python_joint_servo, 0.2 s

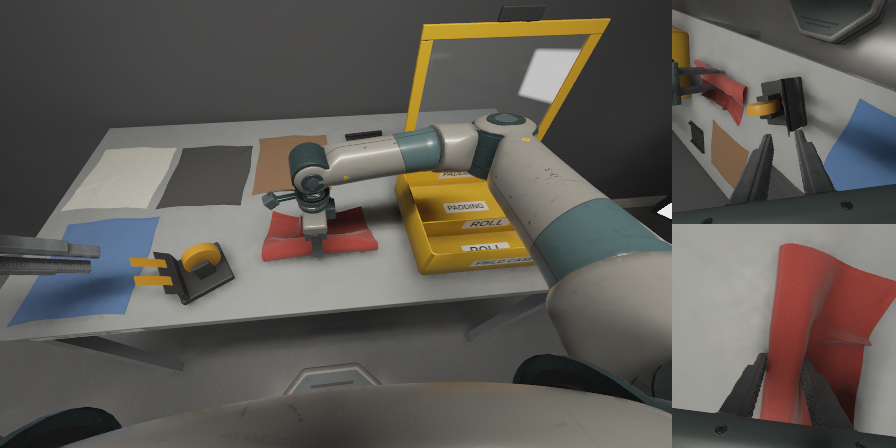R joints 76 17 -93 112 -105 88 6, 479 7 880, 0 0 -100, 100 0 0, 46. L joints 111 106 -110 127 -68 65 -136, 394 428 1032, 29 -55 -79, -37 70 -62, 29. Torso joints 744. Base. Head -6 54. Camera 127 -4 1459, 58 -6 -81, -10 -100 0
right.servo_j([1.335, 0.295, -1.630, 1.951, -1.829, 1.534, 0.099])
right.gripper.move(0.046)
left.servo_j([1.933, 1.848, -1.911, 2.208, -1.185, 1.141, -2.371])
left.gripper.move(0.029)
torso.move(0.744)
base.move(0.000, 0.000, 0.000)
head.move(-0.099, 0.949)

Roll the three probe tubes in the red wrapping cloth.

right.servo_j([1.352, 0.296, -1.615, 1.962, -1.806, 1.549, 0.105])
right.gripper.move(0.043)
